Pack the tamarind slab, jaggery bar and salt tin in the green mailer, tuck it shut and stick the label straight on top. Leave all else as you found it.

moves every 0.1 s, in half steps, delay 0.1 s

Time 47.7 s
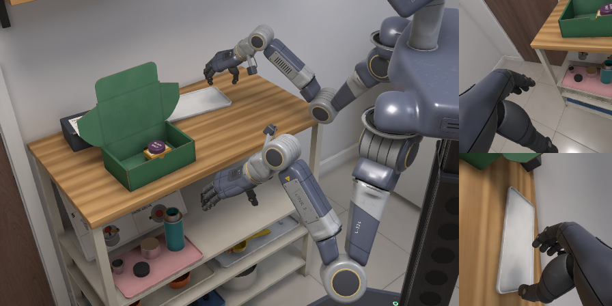C535 R493709663495590542400494501064t514507624i521586625m504587625r488586621l472589609e576712622 L495709506500597522599503487096t515512623i521394624m504394625r487393622l472396602e554717448

B534543421
B533542424
B531540427
B529538431
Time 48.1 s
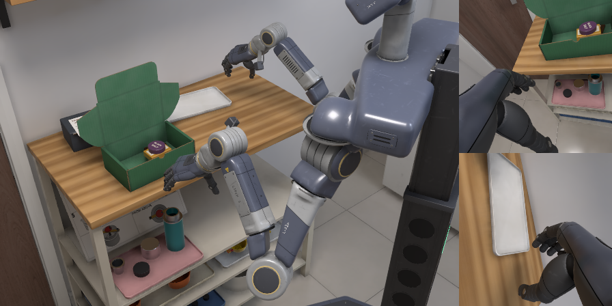C535 R509709675505590542403494525064t514507624i521586625m504587625r488586621l472589609e579713615 L472709522505597522593503463096t515512623i521394624m504394625r487393622l472396602e515717452

B528536435
B526534440
B523531446
B520527452
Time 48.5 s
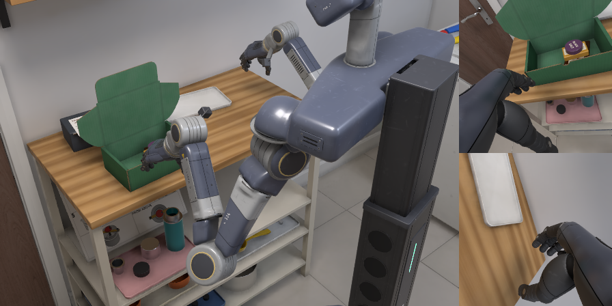C535 R523709682514590541411494544064t514507624i521586625m504587625r488586621l472589609e580713609 L456709539510597520583503445096t515512623i521394624m504394625r487393622l472396602e484717462

B517523458
B514520465
B511516472
B508512479
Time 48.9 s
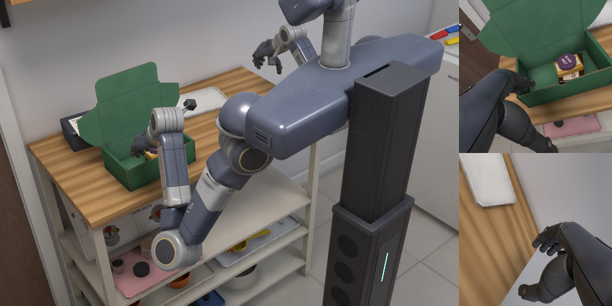C535 R534709684519590538417494556064t514507624i521586625m504587625r488586621l472589609e580713604 L448709552512597519575503434096t515512623i521394624m504394625r487393622l472396602e466717472

B505507487
hold
hold
hold
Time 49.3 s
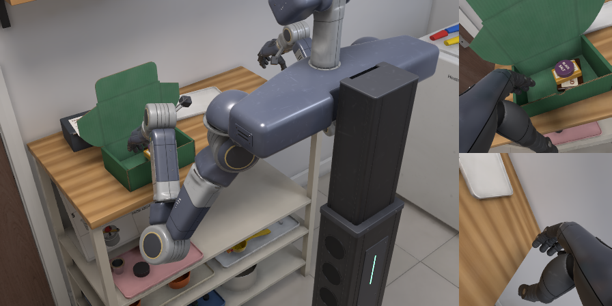C535 R537709685521590537420494559064t514507624i521586625m504587625r488586621l472589609e580713603 L446709557513597518572503431096t515512623i521394624m504394625r487393622l472396602e460717476

hold
hold
hold
hold
